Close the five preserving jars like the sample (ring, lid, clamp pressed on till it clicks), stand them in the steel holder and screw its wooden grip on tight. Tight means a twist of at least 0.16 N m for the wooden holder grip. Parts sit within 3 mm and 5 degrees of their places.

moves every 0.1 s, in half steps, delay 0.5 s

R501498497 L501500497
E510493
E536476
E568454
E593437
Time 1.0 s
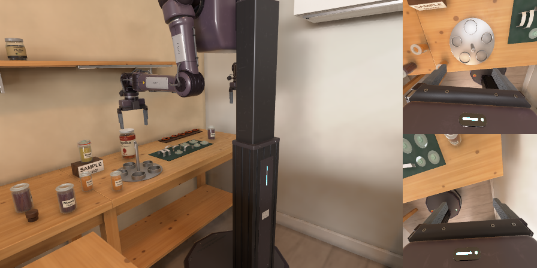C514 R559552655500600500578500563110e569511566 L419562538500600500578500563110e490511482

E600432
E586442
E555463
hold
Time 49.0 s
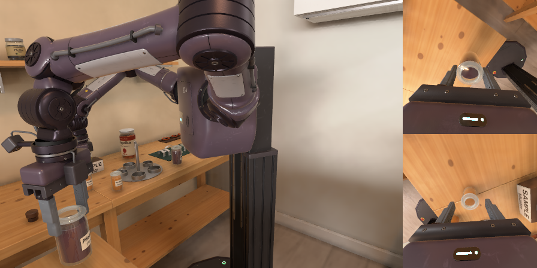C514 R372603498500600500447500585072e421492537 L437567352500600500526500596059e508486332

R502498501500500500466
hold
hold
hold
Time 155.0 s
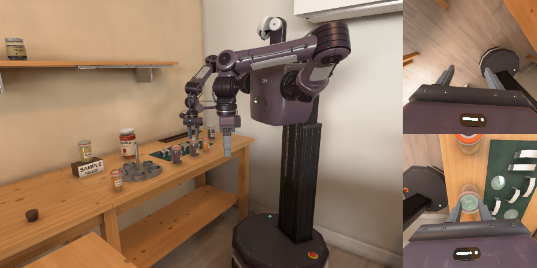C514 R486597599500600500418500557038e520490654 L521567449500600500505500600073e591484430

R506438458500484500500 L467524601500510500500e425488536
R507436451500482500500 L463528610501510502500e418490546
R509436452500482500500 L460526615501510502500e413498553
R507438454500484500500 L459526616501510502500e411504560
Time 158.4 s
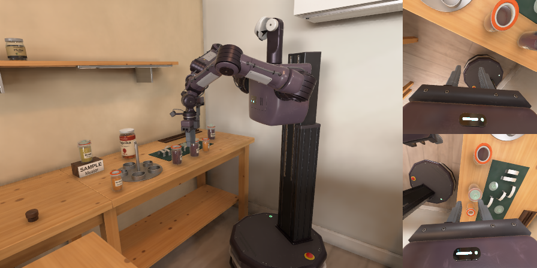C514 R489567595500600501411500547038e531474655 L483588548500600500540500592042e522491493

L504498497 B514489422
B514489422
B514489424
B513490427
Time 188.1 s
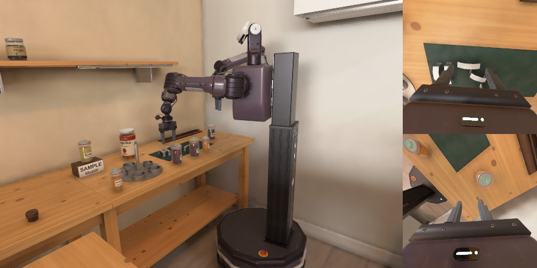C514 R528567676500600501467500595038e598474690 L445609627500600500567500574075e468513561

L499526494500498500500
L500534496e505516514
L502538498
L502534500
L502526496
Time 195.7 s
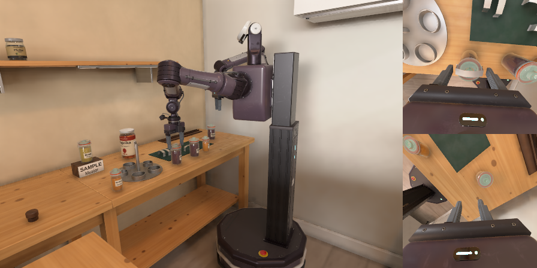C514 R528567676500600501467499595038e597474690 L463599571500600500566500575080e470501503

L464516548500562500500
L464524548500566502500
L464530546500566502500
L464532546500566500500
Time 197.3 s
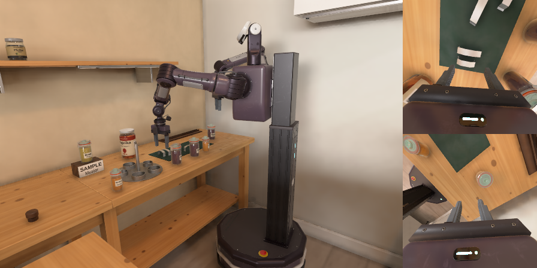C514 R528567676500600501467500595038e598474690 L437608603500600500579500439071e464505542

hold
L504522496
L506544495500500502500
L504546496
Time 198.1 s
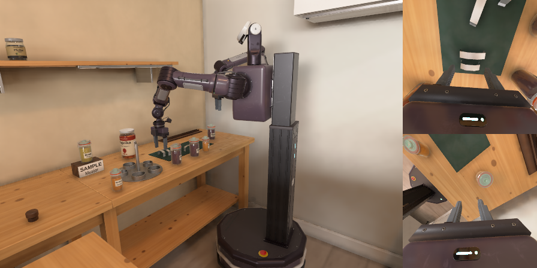C514 R528567676500600501467500595038e598474690 L437614603500600500576500435071e463508543

hold
hold
L502498498500500500474
hold
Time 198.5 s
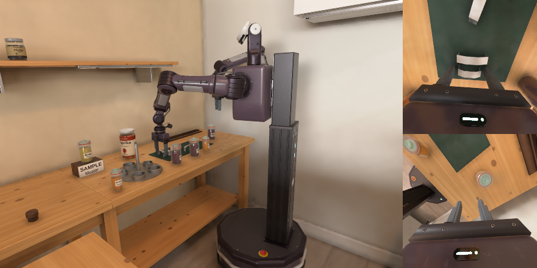C514 R528567676500600501467500595038e598474690 L437620603500600500576500435071e463512544

hold
hold
hold
hold
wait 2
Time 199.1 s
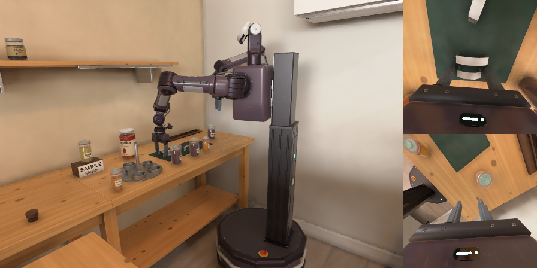C514 R528567676500600501467500595038e598474690 L437620603500600500576500435058e463512544

hold
hold
L502502500
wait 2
L502478500
L500452498
L496424484
L493410465e505444463
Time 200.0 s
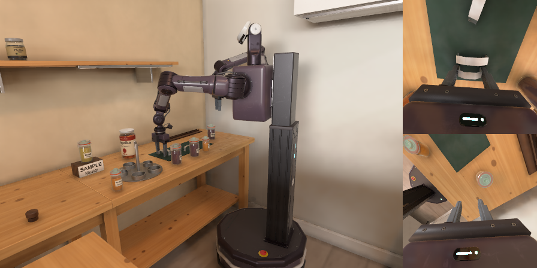C514 R528567676500600501467500595038e598474690 L437620603500600500576500435054e463512544

L481416431e506446439
L473434404
L467444391
L467442389
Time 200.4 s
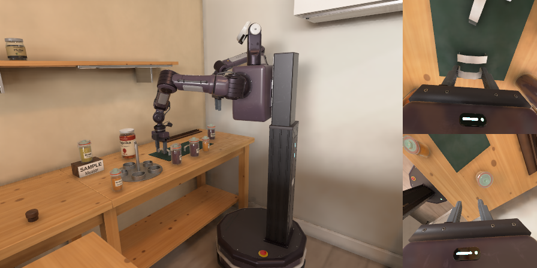C514 R527567676501600501467500595038e598474690 L436614603500600500576500435054e463507541

L467442389
L469444390
L469444390e526482439
L467444391e527482447
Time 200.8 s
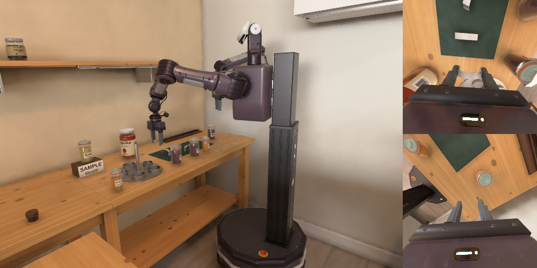C514 R528567676500600501467500595038e598474690 L432597587499600501576501435054e465497523

L467452389e525492451
L467470385e522502458
L467500385
L467528387
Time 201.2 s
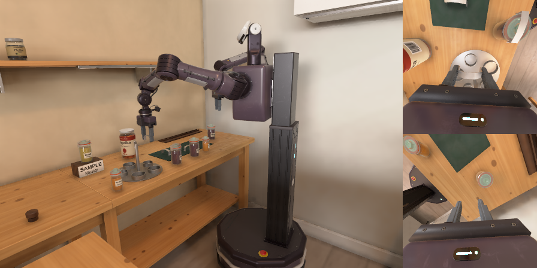C514 R528567676500600501467500595038e597474690 L425584562500600501576501435054e471494505

L467544387
L467548389e500536482
L470544394e497542486
L473540402e493540495
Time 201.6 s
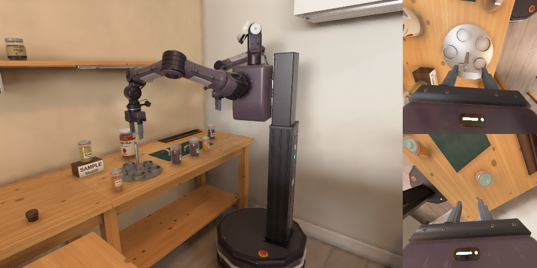C514 R528567676500600501467500595038e597474690 L417576537500600501576501435054e477494494

L478534422e492528503
L485524443e493516507
L493510471e493510507
L499502492e495504507
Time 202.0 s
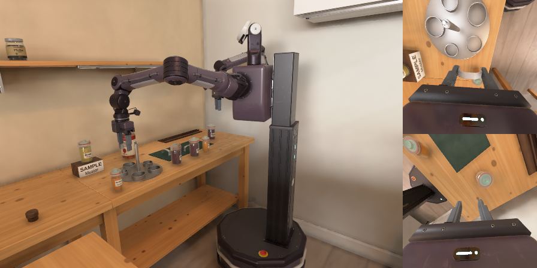C514 R527567676500600501467499595038e597474690 L410586513501600501576500435054e478502488

hold
hold
hold
hold
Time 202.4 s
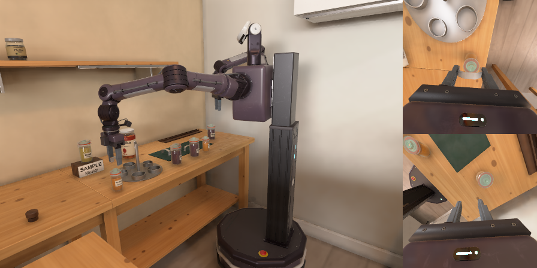C514 R527567676500600501467499595038e597474690 L405593497500600500576500435054e477507489

hold
hold
L504496504
hold
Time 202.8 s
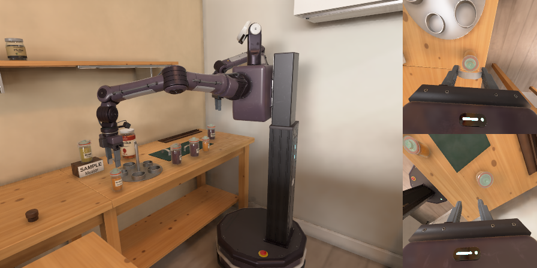C514 R527567676501600501467499595038e597474690 L405594496500600500576500435054e477507489

L504496502
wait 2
L504518500
L506538497
L506542497e494524503
L504534500
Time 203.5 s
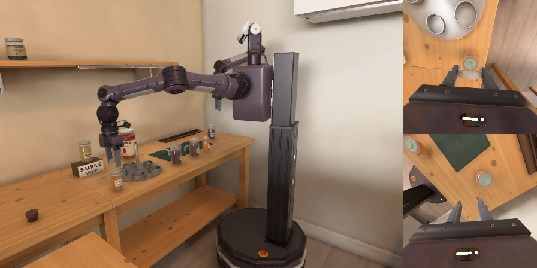C514 R527567676501600501467499595038e597474690 L405593497500600500576500435054e477507488

L502524500
L502516502
L504512502
L502512502
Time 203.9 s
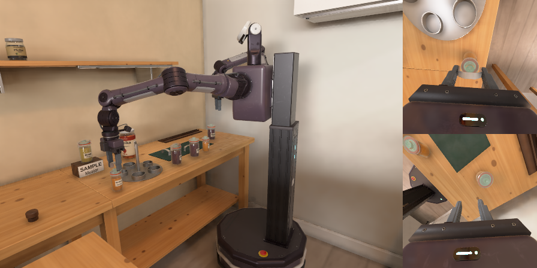C514 R527567676501600501467499595038e597474690 L406600497500600500576500435054e477510488

L502516500e496512502
L504520500e496516504
hold
hold
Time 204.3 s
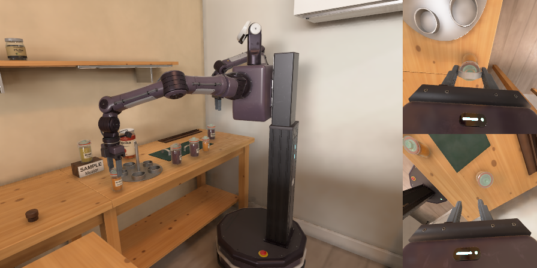C514 R528567676500600501467499595038e597474690 L406604497500600500576500435054e476511489

hold
hold
L504508500
L504496500
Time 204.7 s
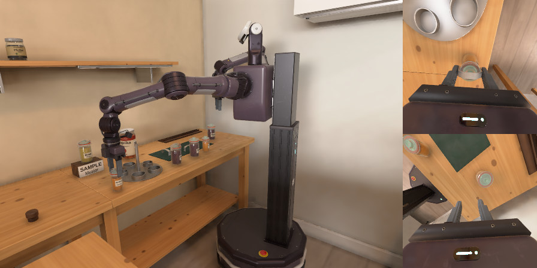C514 R528567676500600501467499595038e597474690 L406605497500600500576500435054e475513489

L504488500
L502482500
hold
L504490502
hold
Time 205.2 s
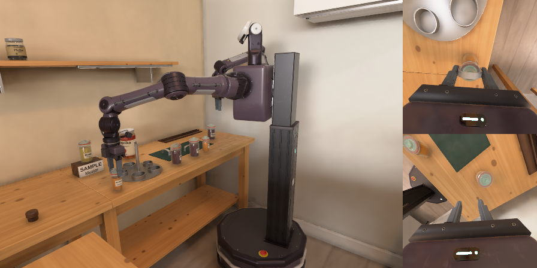C514 R527567676501600501468500595038e597474690 L406604497500600500576500435054e476513489

hold
L502502502
L502506502
L502504502
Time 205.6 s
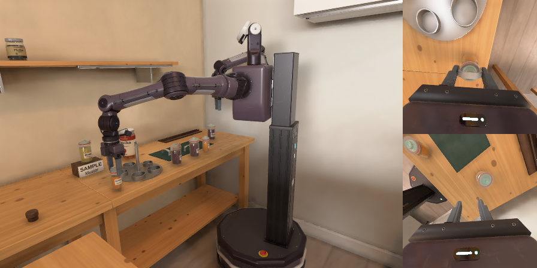C514 R528567676500600501468499595038e598474690 L406603497500600500576500435054e476512488

L502500502498500502514
hold
L504498502500500500500
hold
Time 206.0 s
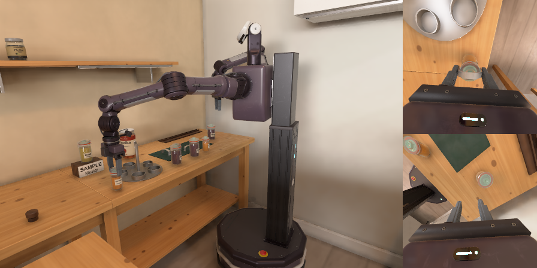C514 R527567676501600501467499595038e597474690 L406604497500600500576500435054e476512489

hold
hold
L502494500
L502474500
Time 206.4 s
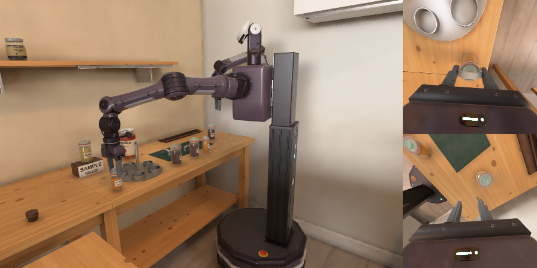C514 R527567676501600501467499595038e597474690 L405604497500600499576500435054e476513488

L504450504500500500515
L509428515
L515418533
L524430566e506472499
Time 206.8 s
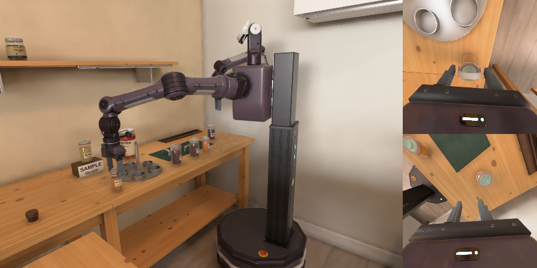C514 R527567676501600501467499595038e597474690 L405604497500600500576500435068e476513489

L533450593e501466508
L538460607e496464517
L541462609e492464523
L541464609e489466529
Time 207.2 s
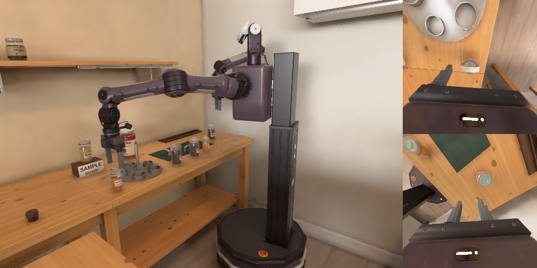C514 R527567676501600501467499595038e597474690 L407590500500600500576500435083e478509486

L540468607e485468536
L539488609e480478542
L539510611502498500500e475488549
L538532607
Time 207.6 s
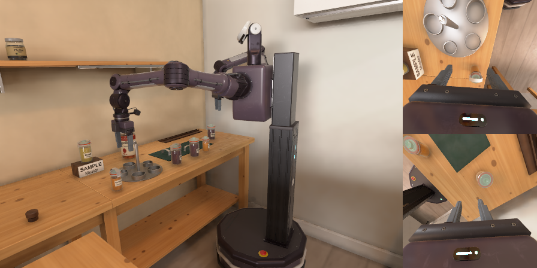C514 R527567676501600501468499595038e597474690 L414581523499600499576500435083e478501488

L536544603
L536548601
L538548601
L538550603500500500500e472512583
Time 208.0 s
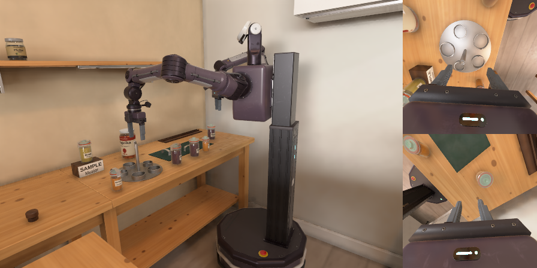C514 R527567676501600501467499595038e597474690 L422578546499600500576500435083e474497497

L536550603e476512589
L536548603e481520590
L536546599e485528592
L533546595502498500500e491530591
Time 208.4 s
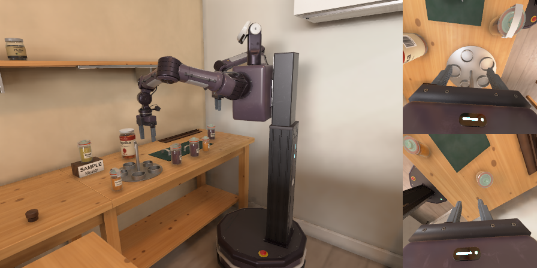C514 R527567676501600501467499595038e597474690 L429589569500600500577500436083e468498510

L531544587e498528585
L525538570
L519530548
L510516525
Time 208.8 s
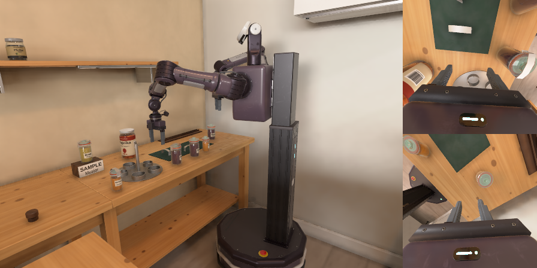C514 R528567676500600501467499595038e597474690 L437600592500600499577500436083e464502529

L505504506
hold
hold
hold
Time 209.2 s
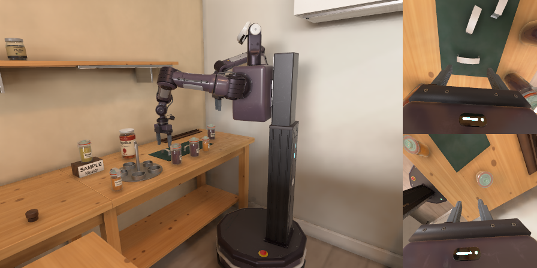C514 R528567676500600501467500595038e598474690 L442609608500600499577500437083e464508544

hold
hold
hold
L499500494
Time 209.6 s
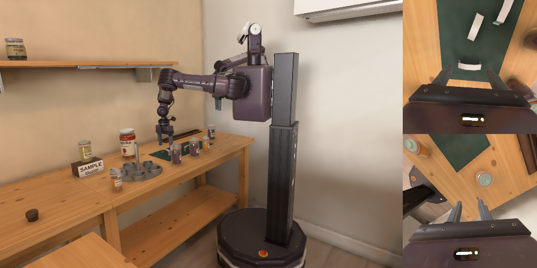C514 R528567676500600501467500595038e598474690 L442609609500600500577500437083e464508545

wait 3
L500520498
L500540496
L500544496
L500534498
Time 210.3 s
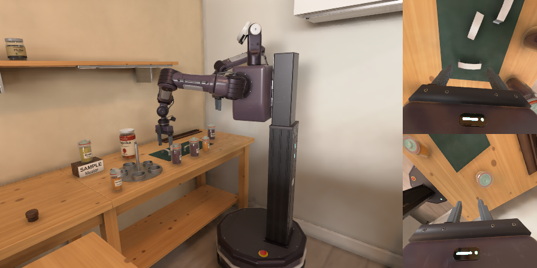C514 R528567676500600501467500595038e598474690 L442609609500600500577500436083e464508545

L502524498
L500514498
L502508498
hold
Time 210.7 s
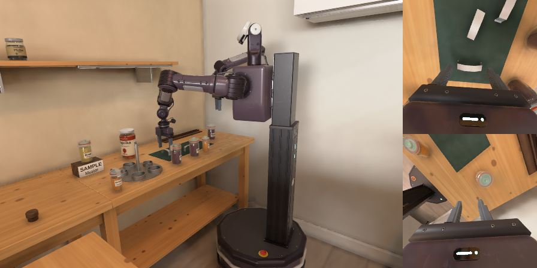C514 R528567676500600501467500595038e598474690 L442615609500600500577500436083e463512546

hold
L500498500500498500473
hold
L502498498
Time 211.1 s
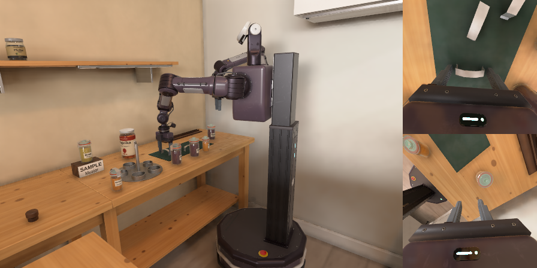C514 R528567676500600501467500595038e598474690 L442620608500600500577500437083e463515547

hold
hold
hold
hold
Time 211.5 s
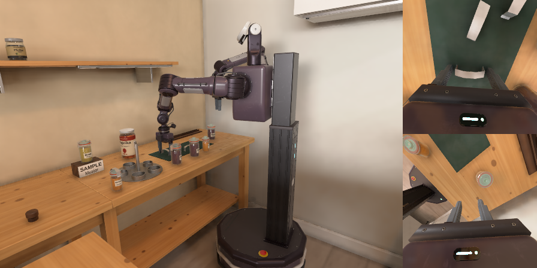C514 R528567676500600501467500595038e598474690 L442620609500600500578500437083e463515547

hold
L500474498
L506450497
L531436491
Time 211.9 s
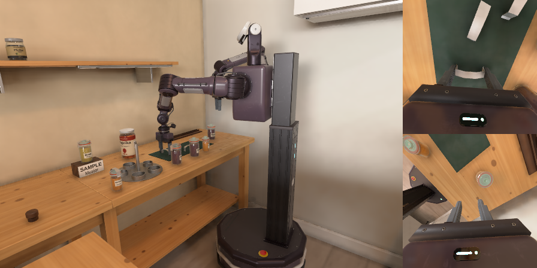C514 R528567676500600501467500595038e598474690 L442620608500600500578500437066e463515547

L559432484e499460466
L578430480e501458464
L588432479e503462468
L592434477e505466469
L592436479e512448483
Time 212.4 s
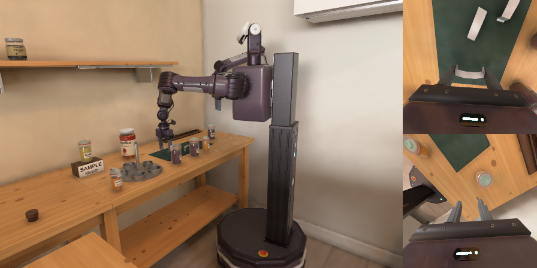C514 R528567676500600501467500595038e598474690 L444612608500600500578500437066e463510543

L594450477e513454491
L594466477e507476493
L580484480e502492500
L561494486e503488508
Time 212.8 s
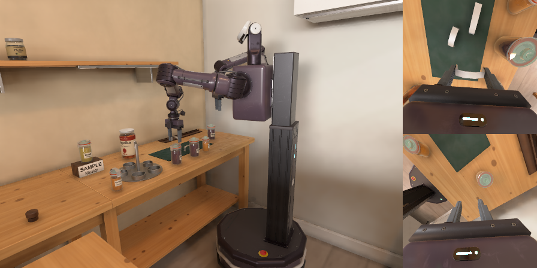C514 R528567676500600501467500595038e597474690 L463597604499600500578501437066e464501535

L533500493e505486510
L512500497e502494504
hold
hold
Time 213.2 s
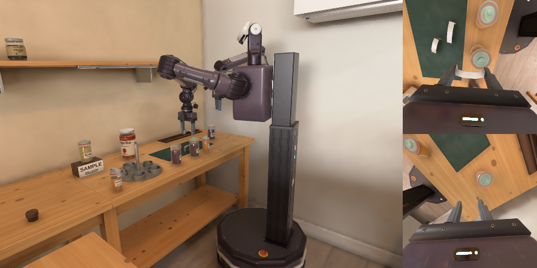C514 R528567676500600501467500595038e597474690 L482589600499600500578500437066e466494533

hold
L502514498
L504528498
L504534498
L502532498
